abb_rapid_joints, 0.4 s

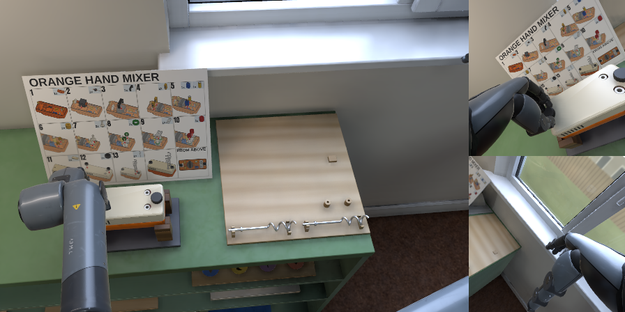R joints 25 90 27 107 -89 104 -157, 420 -330 405, 0 0 -100, 100 0 0, 96, tips 17 -13 122, 29 106 123, 6 107 125, -18 107 121. L joints 97 98 -108 94 110 -39 -3, 607 482 156, 0 0 -100, -98 19 0, 16, tips 16 -30 123, 25 -63 124, 6 -62 124, -14 -42 56. Torso joints 601. Camera 104 381 1011, 48 -24 -84, -41 -91 4
T_ROB_R: MoveAbsJ [24.8,90.3,26.7,106.6,-88.9,103.9,-156.7], vmax, fine, tool0;
T_ROB_R: g_MoveTo 96.0;
T_ROB_R: Set_thumb [16.9,-12.7,121.9];
T_ROB_R: Set_index [29.1,106.0,123.5];
T_ROB_R: Set_middle [5.6,107.0,124.6];
T_ROB_R: Set_ring [-18.0,106.8,121.1];
T_ROB_L: MoveAbsJ [96.7,97.6,-107.6,93.9,109.7,-38.7,-2.9], vmax, fine, tool0;
T_ROB_L: g_MoveTo 16.3;
T_ROB_L: Set_thumb [15.8,-29.8,122.9];
T_ROB_L: Set_index [25.0,-63.0,124.1];
T_ROB_L: Set_middle [5.6,-62.3,123.9];
T_ROB_L: Set_ring [-13.5,-42.4,56.4];
Set_torso [601.1];

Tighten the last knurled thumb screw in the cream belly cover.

T_ROB_R: MoveAbsJ [24.8,90.3,26.5,106.5,-88.9,103.8,-156.7], vmax, fine, tool0;
T_ROB_R: Set_thumb [16.8,-12.7,121.9];
T_ROB_R: Set_index [29.1,105.9,123.5];
T_ROB_L: MoveAbsJ [87.3,88.5,-94.9,71.8,138.6,-58.6,-54.4], vmax, fine, tool0;
T_ROB_L: g_MoveTo 1.6;
T_ROB_L: Set_thumb [18.5,-48.3,117.0];
T_ROB_L: Set_index [24.0,-52.8,121.1];
T_ROB_L: Set_middle [5.6,-54.9,120.5];
T_ROB_L: Set_ring [-13.3,-41.6,57.1];
